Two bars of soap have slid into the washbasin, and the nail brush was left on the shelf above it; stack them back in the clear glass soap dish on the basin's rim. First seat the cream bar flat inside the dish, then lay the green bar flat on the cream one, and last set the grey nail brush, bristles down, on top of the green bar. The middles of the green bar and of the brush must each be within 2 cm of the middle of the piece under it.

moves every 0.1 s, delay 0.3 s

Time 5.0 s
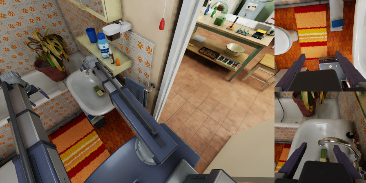C554 R396656425449570550575507566072e443612373 L327675358500600500574500567080e344612339

R500526499e499524501 L500529500e500524500
R500526499e499524500 L500529500e500524500
R500526499e500524500 L500529500e500524500
R501527500e499524501 L501530499e500524500
R501526499e500524501 L501529499e500524500
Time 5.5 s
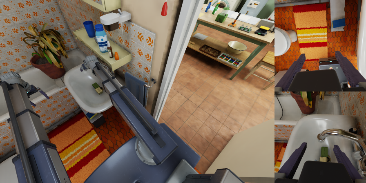C554 R396656425449570550575507566072e443612373 L327675358500600500574500567080e344612339

R501526499e500524500 L500529499e500524500
R500526499e499523500 L500529500e500523500
R500526500e499524501 L500529500e500524500
R500526500e499524501 L501529500e500524500
R501525500e500524500 L501529499e500524500
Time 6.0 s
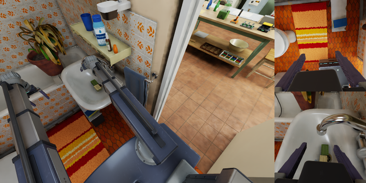C554 R396656425449570550575507566072e443612373 L327675358500600500574500567080e344612339

R501526499e500524500 L500529499e500524500
R500526499e500524500 L500529499e500524500
R500525499e500524500 L500528500e500524500
R500522500e501523499 L501525500e500523500
R501518500e502522498 L501521500e500522500
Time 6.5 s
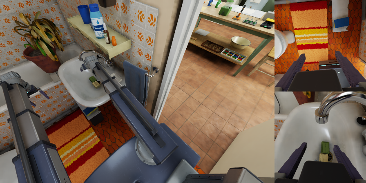C554 R396656425449570550575507566072e443612373 L327675358500600500574500567080e344612339

R501514499e501517499 L500516499e500517500
R500509499e500511499 L500510499e500511500
R500505499e499506500 L500505499e500506500
hold
hold
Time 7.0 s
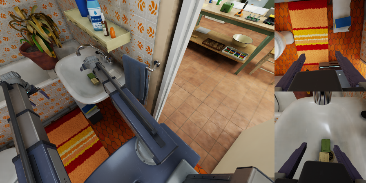C554 R396655425448569551575507566072e444612372 L327675358500600500574500567080e344612339

hold
R500500500 L500500500
R500505500e500506501 L500505500e500506500
R501513500e500514500 L500513500e500514500
R501521499e500520501 L501521499e501520500
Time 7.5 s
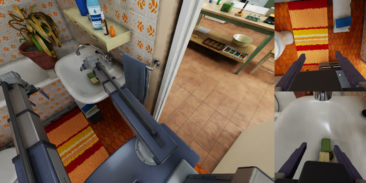C554 R396655425448569551575507566072e444612373 L327675358500600500574500567080e344612339

R500527499e498524502 L501527499e501524500
R500530499e497524503 L501530500e500524500
R500528500e498524502 L500529500e500524500
R501527500e499524501 L500529500e500524500
R501525500e500523501 L500529499e500523500
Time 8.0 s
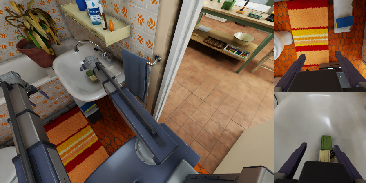C554 R396656425449570550575507566072e443612373 L327675358500600500574500567080e344612339

R500526499e500524501 L500529499e500524500
R500525499e499524500 L500528499e500524500
R500525499e500524500 L500528500e500524500
R501521500e501524499 L500524500e500524500
R500515500e502519499 L501518500e500519500
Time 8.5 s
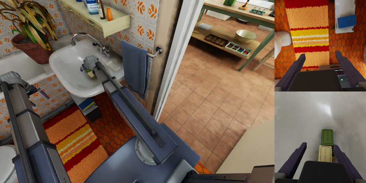C554 R396656425449570550575507566072e443612373 L327675358500600500574500567080e344612339

hold
hold
hold
hold
R501501500499500499500
